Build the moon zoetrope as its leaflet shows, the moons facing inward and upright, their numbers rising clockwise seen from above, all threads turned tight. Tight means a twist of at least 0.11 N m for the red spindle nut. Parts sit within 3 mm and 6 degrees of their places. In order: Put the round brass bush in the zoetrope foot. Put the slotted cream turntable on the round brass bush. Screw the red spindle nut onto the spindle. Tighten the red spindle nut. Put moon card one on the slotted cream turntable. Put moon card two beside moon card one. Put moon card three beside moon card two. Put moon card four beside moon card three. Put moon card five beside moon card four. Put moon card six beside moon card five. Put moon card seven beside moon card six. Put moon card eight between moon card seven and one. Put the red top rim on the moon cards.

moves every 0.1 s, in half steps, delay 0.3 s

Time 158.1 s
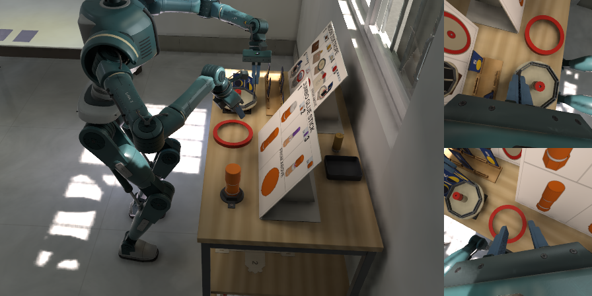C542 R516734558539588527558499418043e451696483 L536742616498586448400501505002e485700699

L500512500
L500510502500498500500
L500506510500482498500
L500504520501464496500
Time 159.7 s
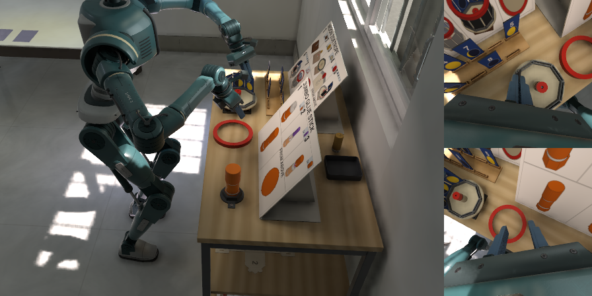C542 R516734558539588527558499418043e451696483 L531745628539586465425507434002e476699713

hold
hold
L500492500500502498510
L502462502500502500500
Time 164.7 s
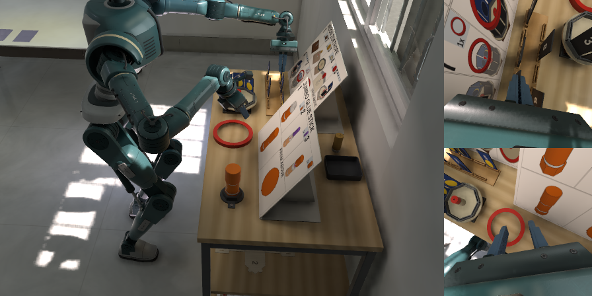C542 R520734558539588527558499418043e454696483 L568753657498587450400500504002e495697688

L506432499
L504406490
L494400479
L474426453
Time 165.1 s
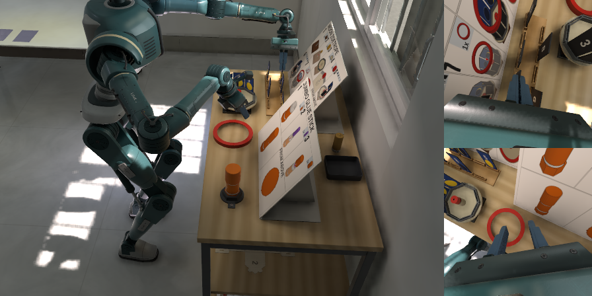C542 R520734558539588527558499418043e454696483 L568748657498586450400500504002e495696688

L452462429
L436494414500500500500
L433510409
L431518409
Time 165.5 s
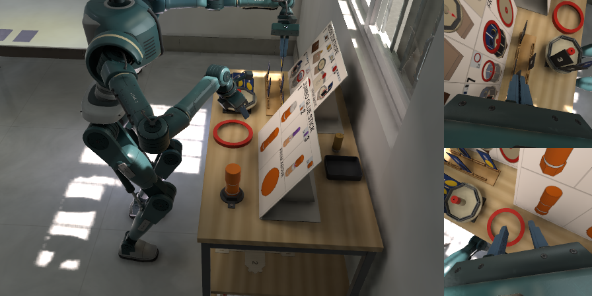C542 R520734558539588527558499418043e454696483 L565731650498587450400500504002e494689693

L431520409
L436524416
L444528425500502500500
L460538448
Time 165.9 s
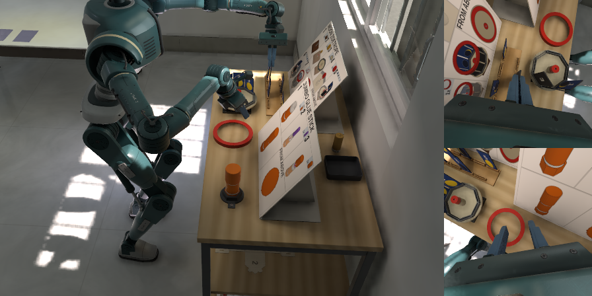C542 R520734558539588527558499418043e454696483 L550732630498587450400500504002e490693700

L479542472
L492528488
hold
hold
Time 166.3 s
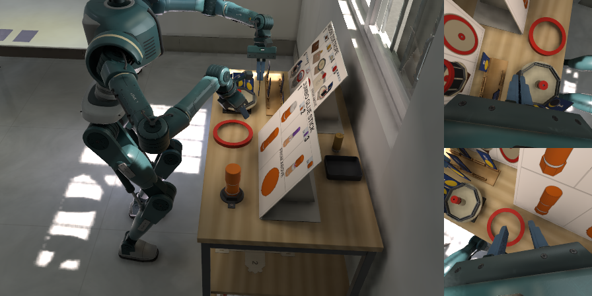C542 R520734558539588527558499418043e454696483 L540739617498587450400500505002e490697699

hold
L489500502
L479500504
L481502505
L489504502500498500500
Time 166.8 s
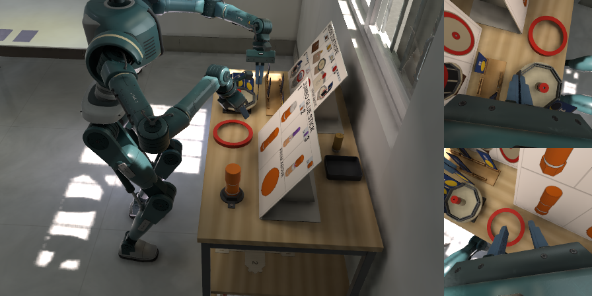C542 R520734558539588527558499418043e454696483 L539741616498587450400500505002e489699699

L496506499
L500508500
L502510500
L500512500
